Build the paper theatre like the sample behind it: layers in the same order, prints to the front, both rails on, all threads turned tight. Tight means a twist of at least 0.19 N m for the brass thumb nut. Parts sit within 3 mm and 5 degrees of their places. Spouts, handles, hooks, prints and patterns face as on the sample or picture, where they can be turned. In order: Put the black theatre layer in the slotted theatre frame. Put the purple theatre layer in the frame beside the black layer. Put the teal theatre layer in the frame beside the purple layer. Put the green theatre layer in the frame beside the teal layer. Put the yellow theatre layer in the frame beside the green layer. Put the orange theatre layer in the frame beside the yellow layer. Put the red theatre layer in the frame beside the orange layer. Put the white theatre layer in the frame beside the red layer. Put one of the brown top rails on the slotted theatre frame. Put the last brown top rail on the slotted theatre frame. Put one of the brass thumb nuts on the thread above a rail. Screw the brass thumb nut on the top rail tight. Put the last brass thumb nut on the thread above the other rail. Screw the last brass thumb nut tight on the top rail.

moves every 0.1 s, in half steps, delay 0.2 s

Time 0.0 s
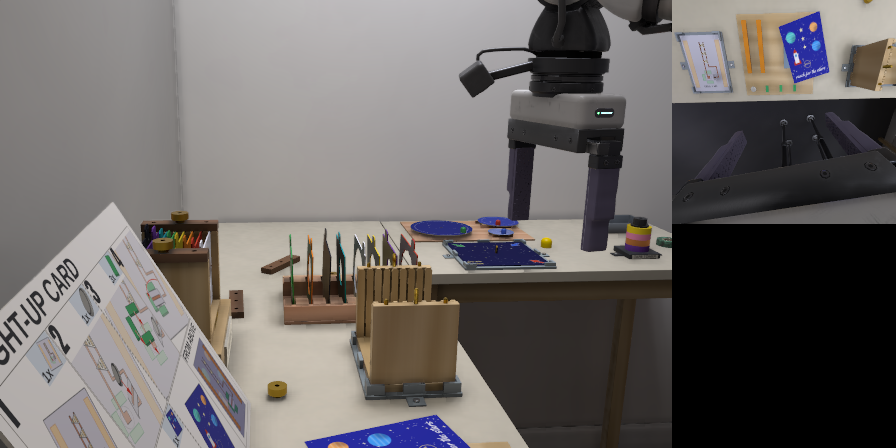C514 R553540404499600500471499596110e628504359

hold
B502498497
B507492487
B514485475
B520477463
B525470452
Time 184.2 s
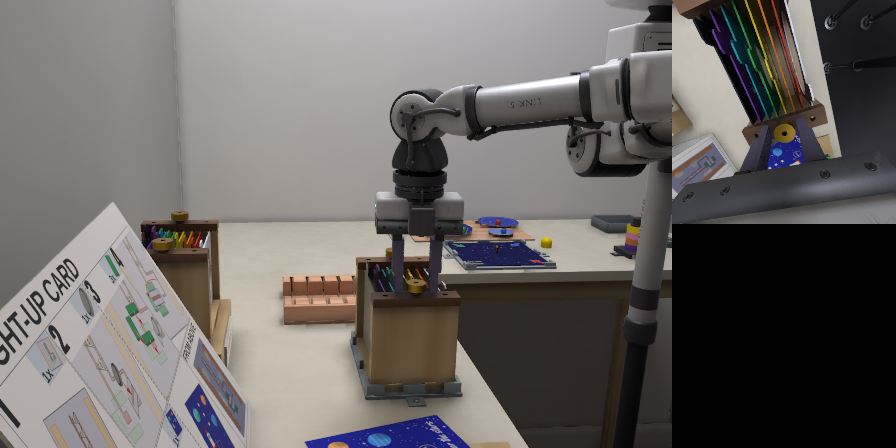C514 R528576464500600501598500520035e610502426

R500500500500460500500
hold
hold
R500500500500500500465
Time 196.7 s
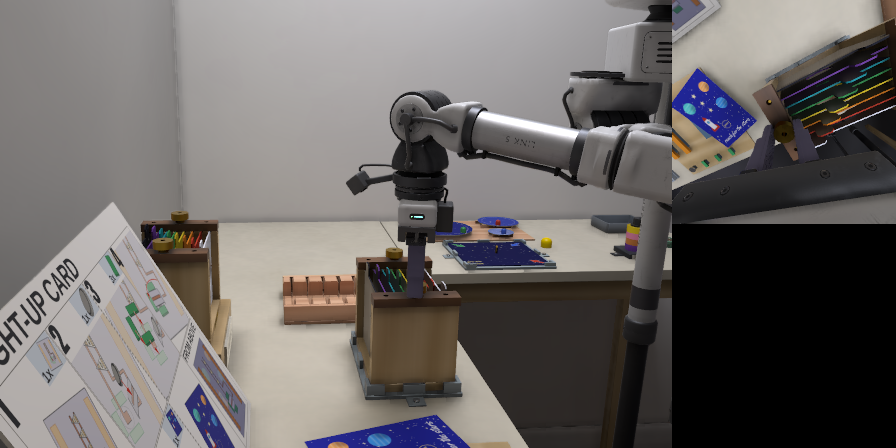C514 R528576464499600501515500599026e608531421

hold
R502500499500484500500
R502500499499454498500
R500500500499426498500
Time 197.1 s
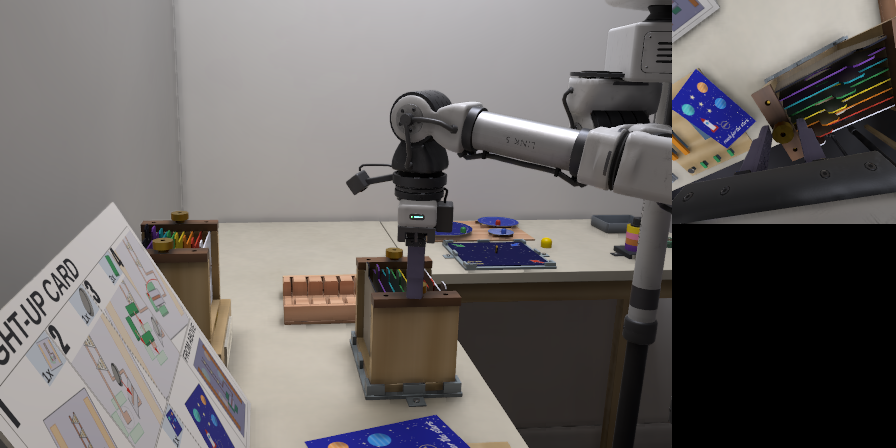C514 R528576464499600501510499599035e608531421

R500500500502404499500e503494501
R500500500502392499500
R500500500499390498500
R500500500499390498500
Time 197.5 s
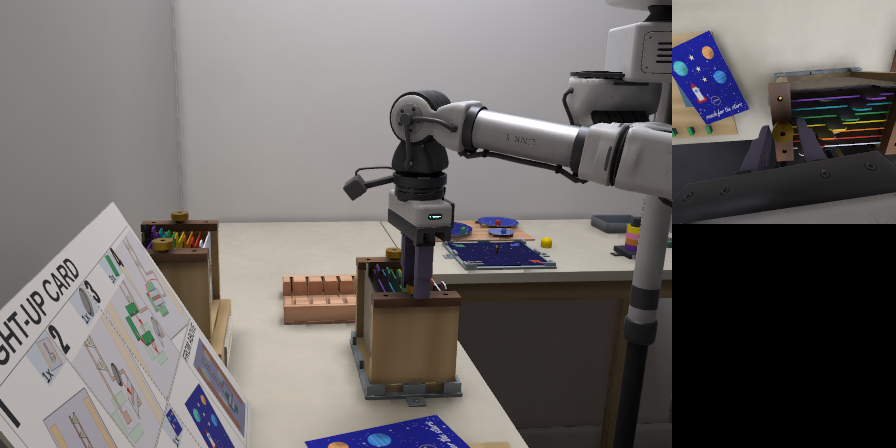C514 R528577464499600502456498590035e608529421

R500500500499388498500e500492500
R500500500501388497500
R500500500501388497500
R500500500499388498500
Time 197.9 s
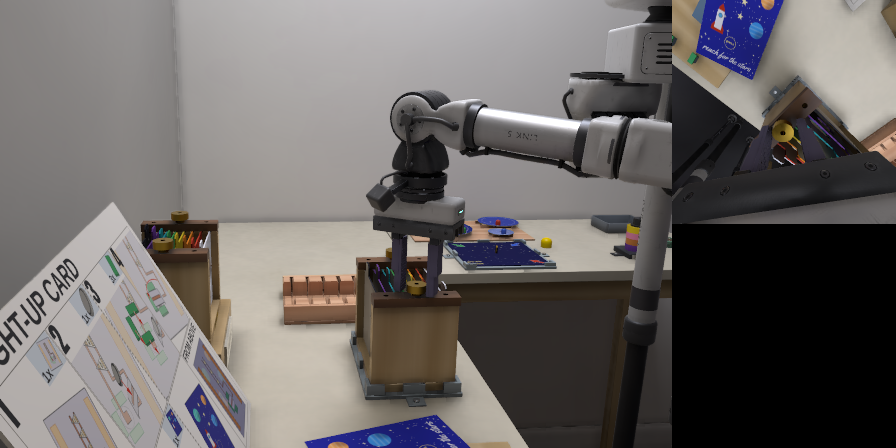C514 R528576464499600501404499528035e608526421

R500498500499388498500
R500500500500388500500
R500500500500388500500
R502500499499388498500
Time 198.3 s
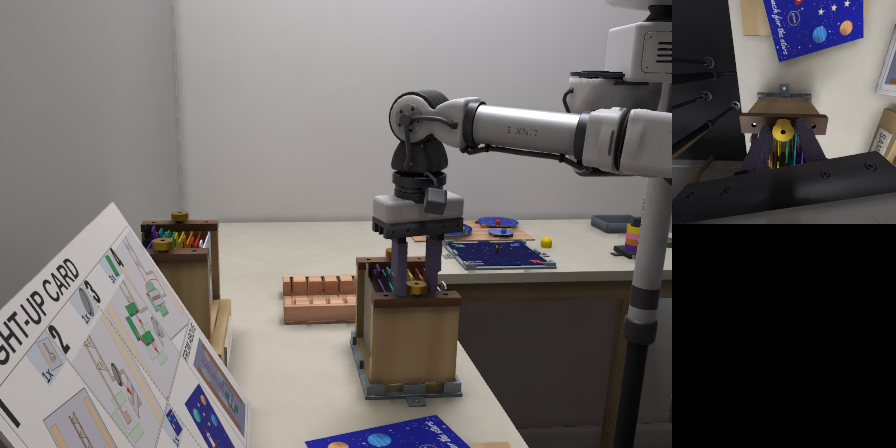C514 R528576464500600502415501447035e609522421

R500500500499388498500e501486502
R500500500499390498500
R500500500499390498500
R500500500499388498500
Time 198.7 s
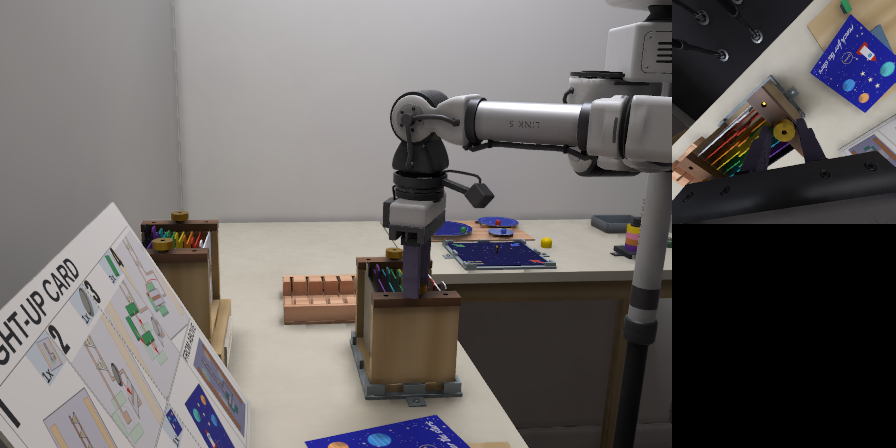C514 R528576464499600501482501402035e609518422

R500500500500388500500
R500500500500388500500
R502500499501388497500e502480503
R500500500501398497500
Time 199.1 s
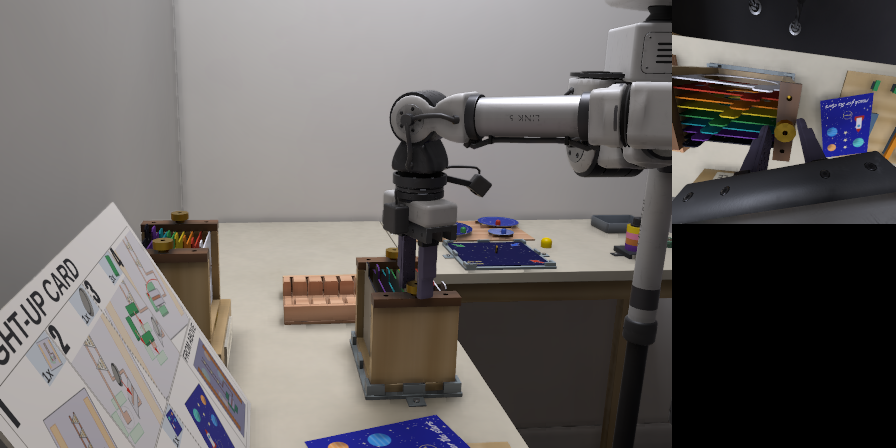C514 R528576464499600501560502420035e610512423

R500500500499412498500
R500500500500440500500
R500500500500472500500
R500500500
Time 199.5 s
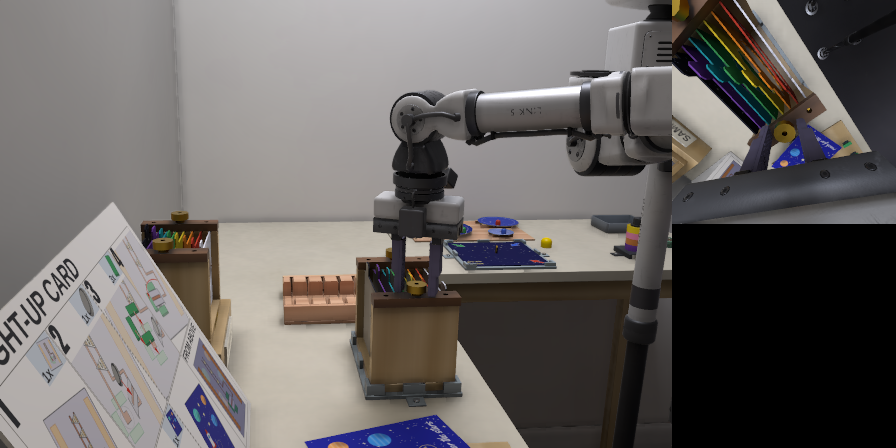C514 R528576464499600501598501479035e610508424

hold
hold
R500500500500500500494
hold
hold
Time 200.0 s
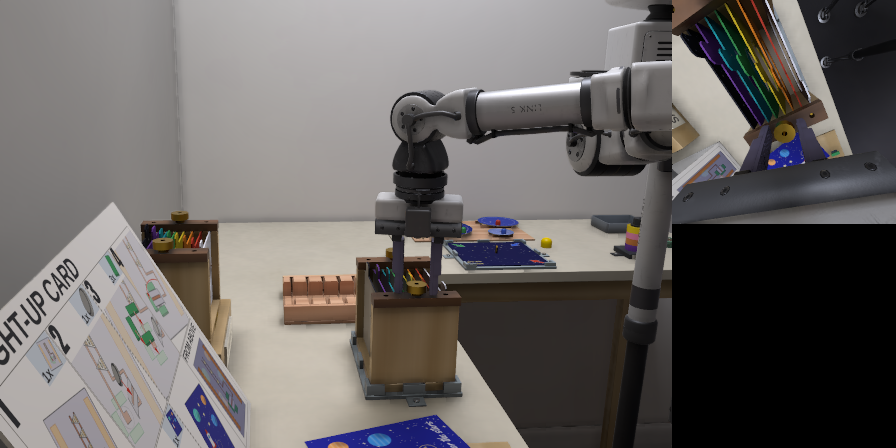C514 R528576464499600502599501486035e610508424

hold
R500500500500500500494
hold
R500500500500500500494
hold
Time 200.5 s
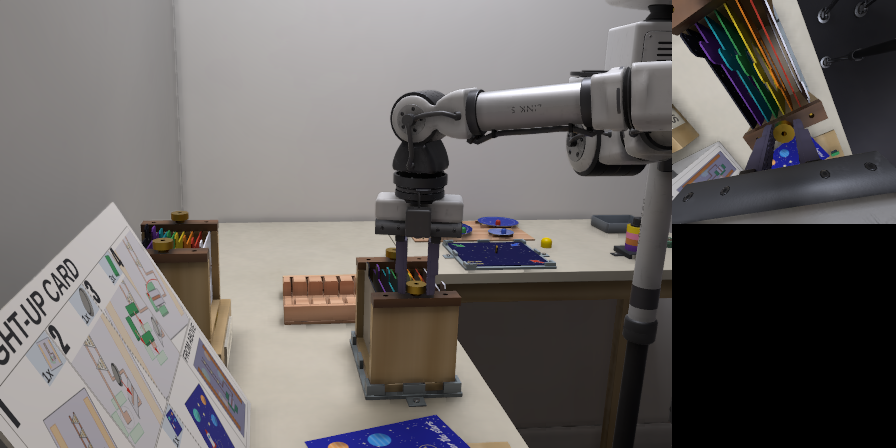C514 R528576464499600502599501486027e610508424

R500500500500524500494
R500500500501564502500
R500500500501594502500
R500500500501606502500
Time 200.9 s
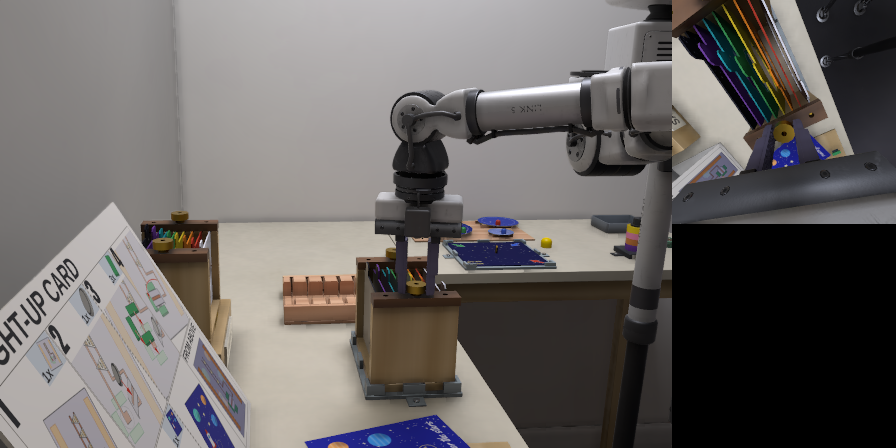C514 R528576464500600502593501464027e610509423

R498500501502610503500
R498500501502612503500e503532493
R498500501502612503500
R498500501502612503500
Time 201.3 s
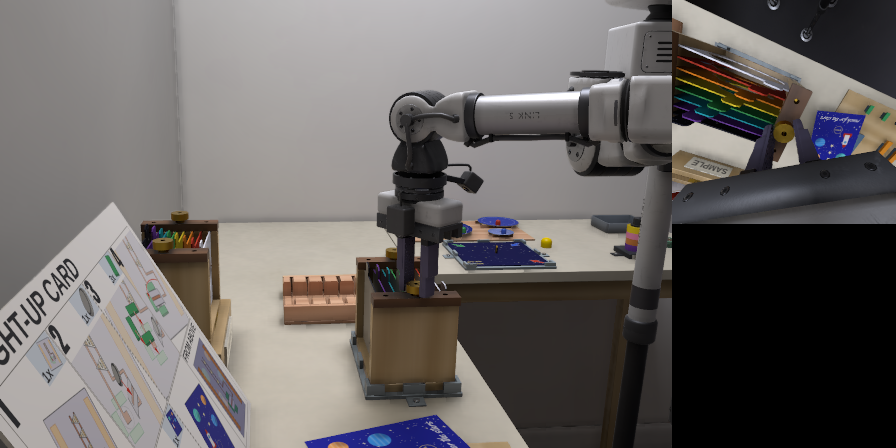C514 R528576464500600501548501412027e609514422

R498500501502612503500
R498500501502612503500
R499500503503612501500
R499500503503612501500
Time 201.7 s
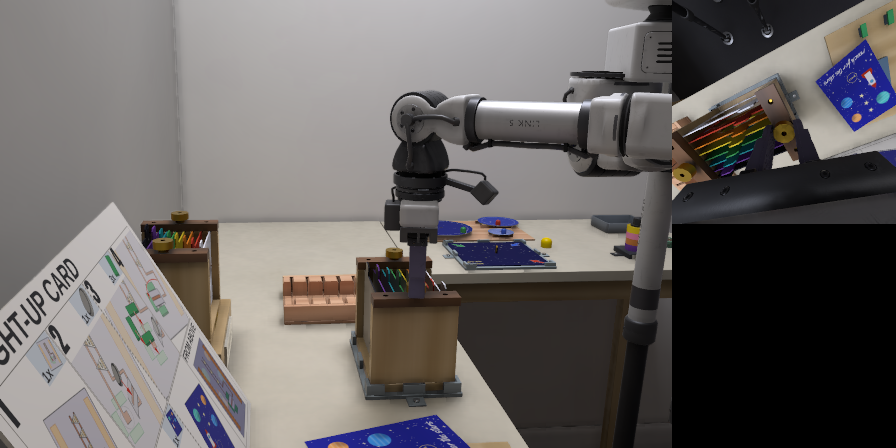C514 R528576464499600501458500409027e609519422

R499500503503612501500
R499500503503612501500
R499500503501612502500
R499500503501612502500
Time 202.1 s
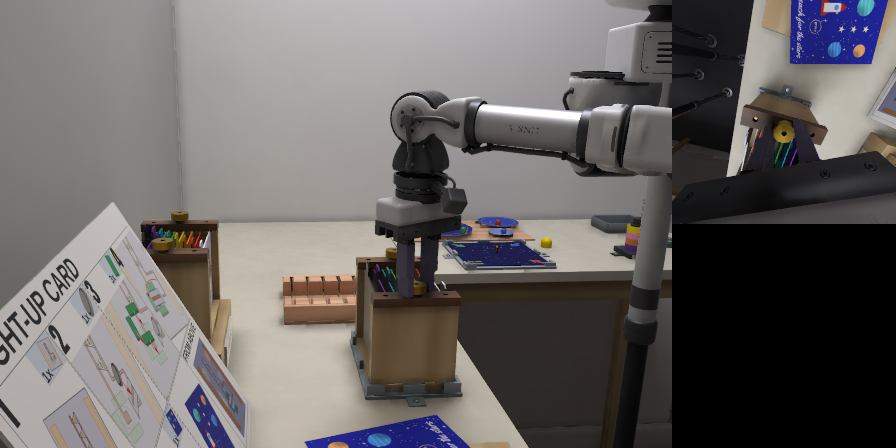C514 R528577464500600501408500461027e609523421

R499500503501612502500
R499500503503612501500
R499500503503610501500
R498500501501606502500
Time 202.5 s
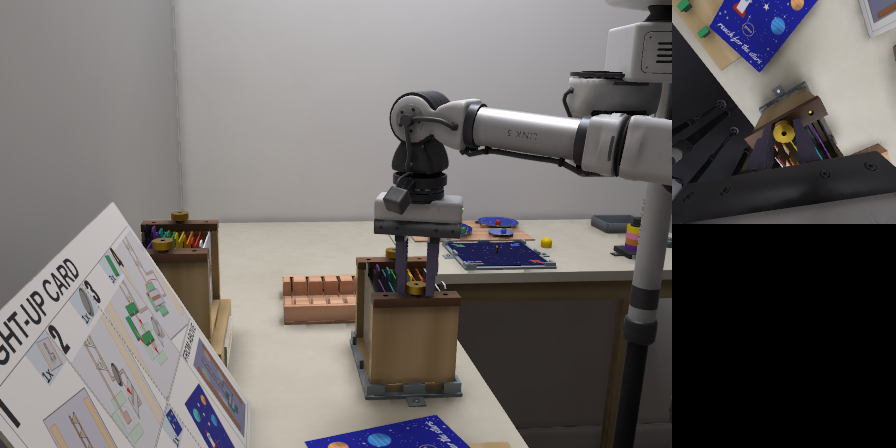C514 R528577464500600501414499550027e608527421

R498500501501580502500
R498500501501540502500
R499500503501512502494
hold
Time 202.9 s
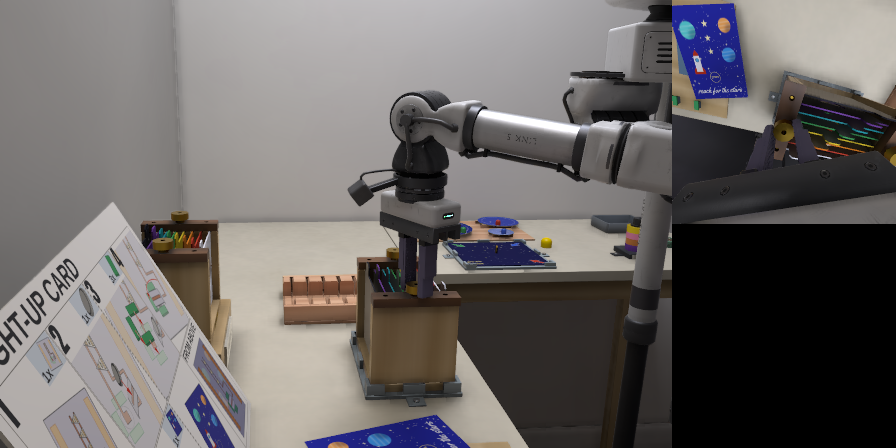C514 R528577464500600501453499588026e608529421

hold
hold
hold
hold
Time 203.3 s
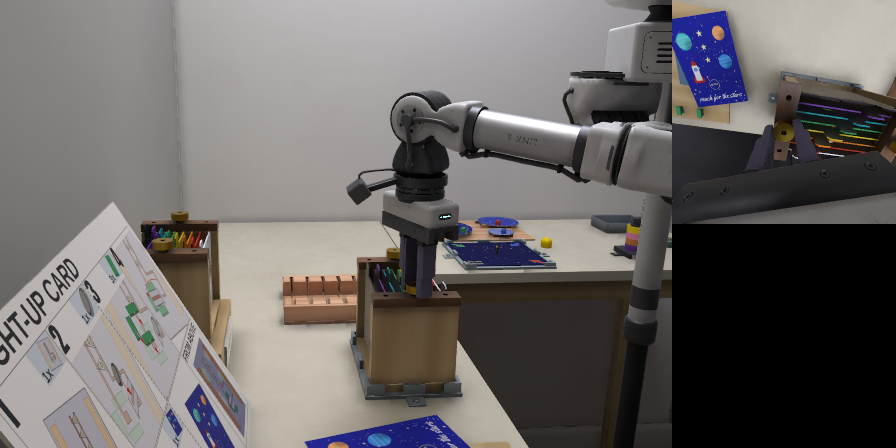C514 R528577464500600501454499589026e608529421

R499500503501536502500
R499500503501566502500
R499500503500550500500
R499500503500520500504
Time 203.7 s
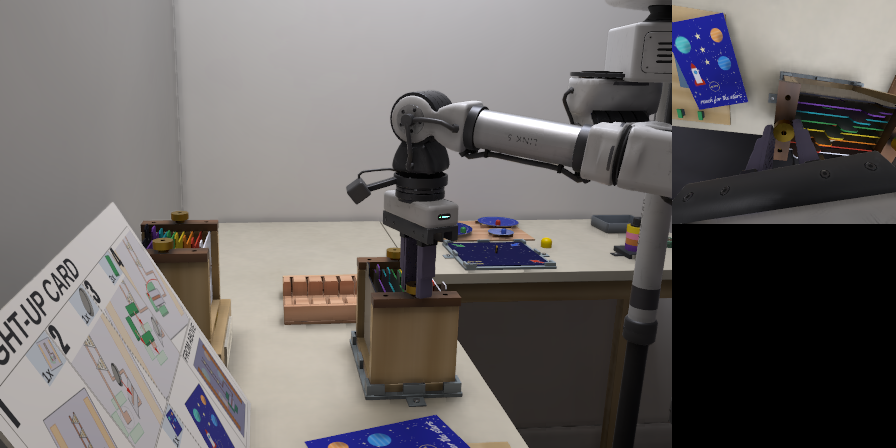C514 R528576464499600501475499597027e608530421

hold
hold
hold
hold
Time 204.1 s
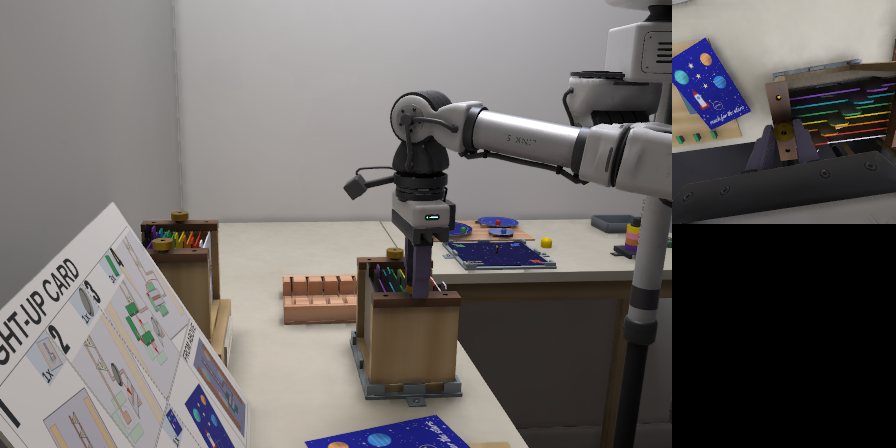C514 R528576464499600501484499599027e608530421

hold
R499500503503500501516
hold
R500500500500500500500
